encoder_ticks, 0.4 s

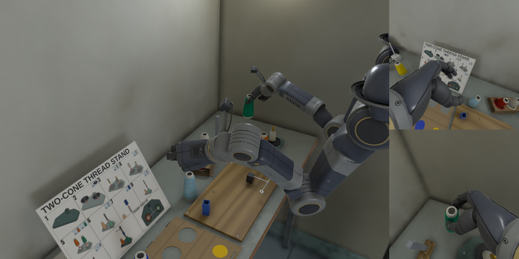R joints 2 24 10 81 -34 -63 90, 611 -377 171, 61 4 -79, 7 -100 0, 32, tips 15 21 124, 24 68 125, 7 69 126, -10 42 56, -22 42 51. L joints -1 25 39 117 22 -95 22, 500 300 321, 43 -56 -71, -80 -60 0, 57, tips 15 -10 124, 24 -83 126, 6 -83 125, -10 -40 66, -22 -39 59. Torso joints 681. Base. Camera 78 919 865, 47 -71 -53, -84 -54 -2
2071,2326,2164,2971,1663,1329,3068,32,15,21,124,24,68,125,7,69,126,-10,42,56,-22,42,51,2037,2336,2494,3380,2300,971,2297,57,15,-10,124,24,-83,126,6,-83,125,-10,-40,66,-22,-39,59,681,0,0,2048

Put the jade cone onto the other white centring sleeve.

1984,2217,2152,3192,1572,1097,3176,18,16,39,120,23,60,123,6,61,123,-10,43,56,-22,42,51,2037,2336,2493,3379,2300,972,2297,58,15,-11,124,24,-83,125,6,-83,125,-10,-40,66,-21,-39,59,681,0,0,2048
